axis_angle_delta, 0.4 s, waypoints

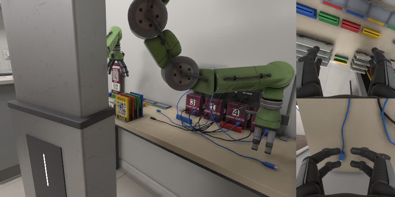R 272 -500 47, 0 -1 -100, 99 -17 0, 21, tips 18 -19 131, 18 19 131, -18 19 130, -18 -19 131. L 559 341 208, 2 1 -100, 1 -100 -1, 126, tips 18 74 147, 18 -74 147, -18 -74 147, -18 74 147. Base. Camera -404 -408 367, 85 45 -26, 47 -88 2

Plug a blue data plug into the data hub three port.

right position: -1.4 -0.1 -2.8; rotation: -0.04 0.05 -1.00 8.3; gripper: 2.1; thumb: 0.0 -0.1 0.0; index: 0.0 0.0 0.0; middle: 0.0 0.0 0.0; ring: 0.0 0.0 0.0
left position: 0.0 0.0 0.0; rotation: -0.82 -0.57 -0.02 0.1
base: 0.0 0.0 0.0
